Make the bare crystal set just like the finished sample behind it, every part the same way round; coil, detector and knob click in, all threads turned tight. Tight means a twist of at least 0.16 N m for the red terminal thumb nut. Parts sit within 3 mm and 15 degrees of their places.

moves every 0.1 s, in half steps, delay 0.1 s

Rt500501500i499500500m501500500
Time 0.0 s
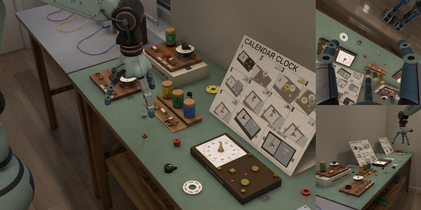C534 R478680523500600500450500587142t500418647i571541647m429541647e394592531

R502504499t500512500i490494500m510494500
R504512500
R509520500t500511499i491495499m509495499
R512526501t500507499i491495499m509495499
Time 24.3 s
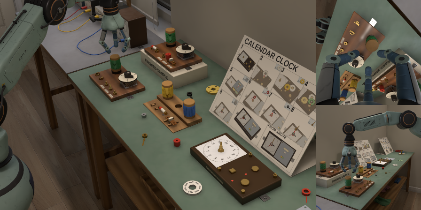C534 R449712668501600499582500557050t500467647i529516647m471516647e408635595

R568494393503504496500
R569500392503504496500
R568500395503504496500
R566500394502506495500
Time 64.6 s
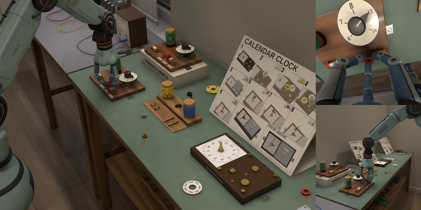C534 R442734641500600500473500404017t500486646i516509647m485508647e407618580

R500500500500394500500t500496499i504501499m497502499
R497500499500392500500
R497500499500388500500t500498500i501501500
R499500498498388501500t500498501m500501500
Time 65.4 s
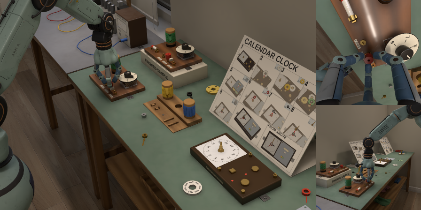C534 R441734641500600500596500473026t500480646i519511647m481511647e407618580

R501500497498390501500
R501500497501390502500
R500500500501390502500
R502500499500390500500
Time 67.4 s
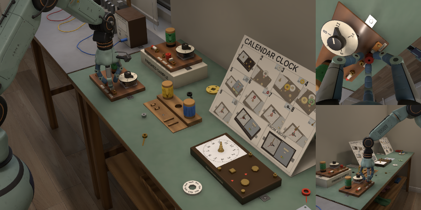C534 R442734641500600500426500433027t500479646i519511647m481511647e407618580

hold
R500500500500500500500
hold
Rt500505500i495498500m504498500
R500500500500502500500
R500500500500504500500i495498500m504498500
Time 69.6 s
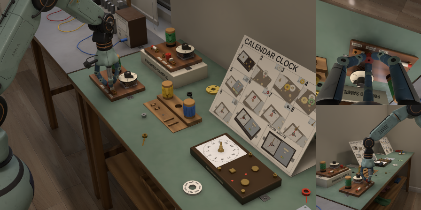C534 R442734640500600500485500599016t500486646i516508647m486508646e407618580

R498500501500618500500
R498500501502618499500
R499498503502616499500i484495492m513493493
R499498503500616500500
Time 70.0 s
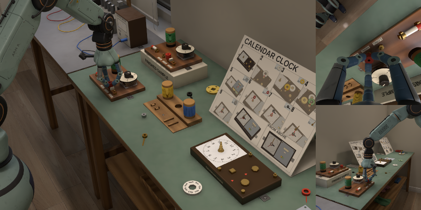C534 R441734640500600500567500575016t500485646i516508647m485508646e407618580

R499500503500618500500
R499500503500618500500
R501498502502616499500
R502498504502618499500
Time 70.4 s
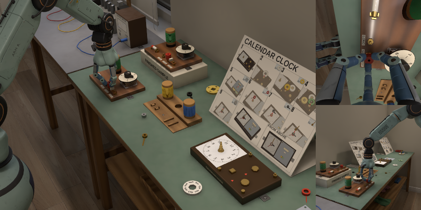C534 R441734640500600500600500497016t500486646i515508646m485508646e407618580

R501500502500618500500
R503500501500616500500
R503498501500614500500
R503498501500616500500
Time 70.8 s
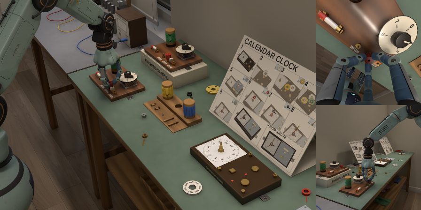C534 R441734641500600500561500421016t500486646i515509646m485508646e407618580

R503500501500618500500
R503498501499610498500
R502498499499570498500
R500500500500526500500
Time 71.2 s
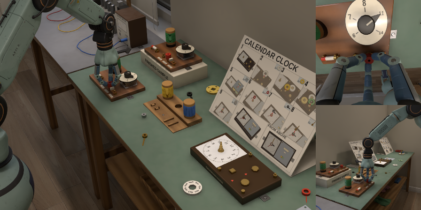C534 R442734641500600500481500402016t500486646i515509647m485508646e407618580

R500498500
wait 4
Rt500510495i485493493m515494493
hold
hold
R500496500500498500500t500505498i492496497m508497497
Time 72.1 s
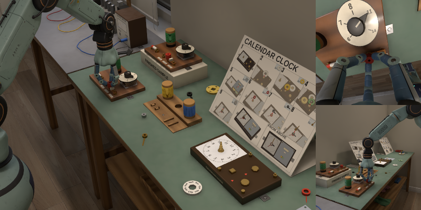C534 R442734641500600500470500405016t500486646i515509647m485509647e407618580

R500496500500488500500t500499500i499500500m500499500
R500498500500452500500t500498500i502501500m498501500
R499498498500412500500t500496500i503502499m497502499
R497498499500392500500t500496500i503501499m498502499
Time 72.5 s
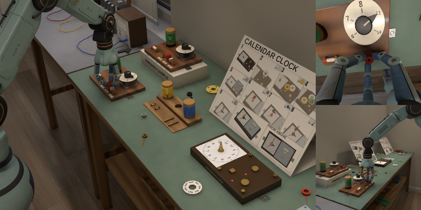C534 R442734641500600500494500400020t500484646i516510648m482509647e407618580

R497500499500388500500
R499500498500388500500t500497500i501500500m500501500
R499500498500390500500
R499500498500390500500t500498500
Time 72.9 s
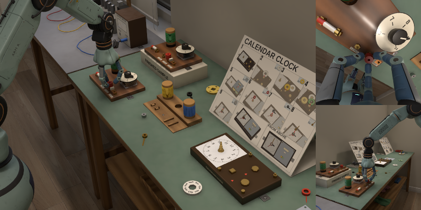C534 R441733641500600500570500429026t500480646i519511647m481511646e407618580

R499500498498390501500
R499500498498390501500
R500500500500388500500
R502500499501388502500
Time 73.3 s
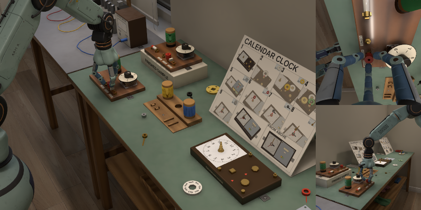C534 R441733640500600500600500504027t500479646i519511647m482511646e407618580

R501500497498390501500
R501500497500390500500
R500500500500390500500
R502500499500388500500
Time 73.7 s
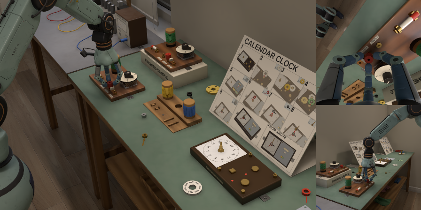C534 R441733640500600500565500576027t500479646i519511647m482511646e407617580

R502500499498388501500
R502500499498390501500
R502500499500392500500
R503500501500390500500
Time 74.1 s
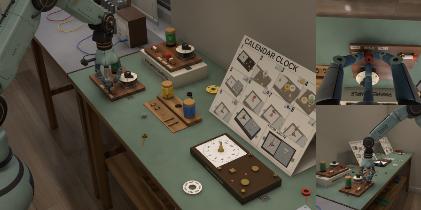C534 R442733640500600500487500599027t500479646i519511647m482511646e407618580

R501500502500388500500
R501500502500388500500
R501500502500388500500
R501500502500390500500
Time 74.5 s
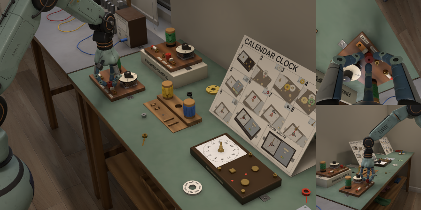C534 R442733640500600500418500557027t500479646i519511647m482511646e407618580

R501500502500388500500
R501500502500390500500
R499500503500390500500
R499500503500388500500
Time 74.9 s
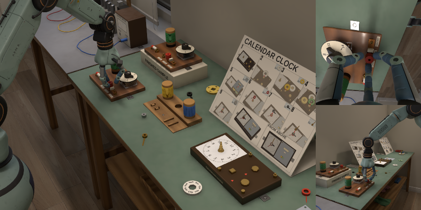C534 R442733641500600500402500478027t500479646i519511647m482511646e407618580

R498500501500396500500
R500500500500438500500
R500500500500478500500
hold
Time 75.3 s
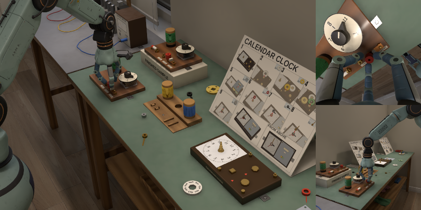C534 R442733641500600500432500427027t500479646i519511647m482511646e407618580

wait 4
R500502500
hold
hold
hold
Rt500505500i496497500m504498500
R500500500500504500500
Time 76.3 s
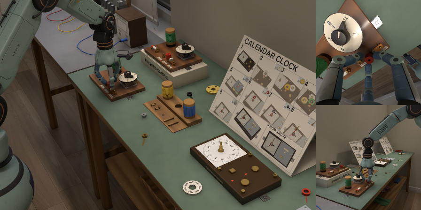C534 R442734641500600500432500427027t500479646i519511647m482511646e407618580

Ri495497500m504497500
R500500500500506500500t500505500i499500500m500499500
R500500500502514499500t500505500
R500502500502530499500t500505500m500500499
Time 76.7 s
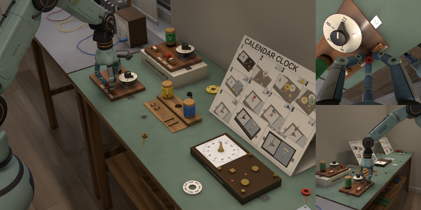C534 R442734641500600500430500429020t500484647i517509647m484510647e407618580

R500502500500564500500t500502498i492496497m507496497
R501500497498598501500t500505496i486493493m512493494
R501500497500614500500t500509494i482491491m516491492
R501500497500618500500i483493491m515492493
